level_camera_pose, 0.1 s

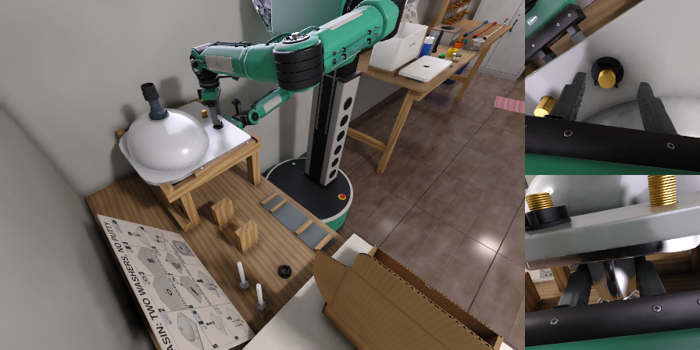R -234 577 841, -70 -12 -70, -71 1 71, 44. L -194 476 801, 0 100 0, 1 0 -100, 58. Base. Camera 751, -3 70 71, 100 5 0
R442644460430488430429501571044 L452619450500600500501500400058 B500500500

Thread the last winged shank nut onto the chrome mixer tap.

R441643460430487430429501571025 L457615439501600501525500403058
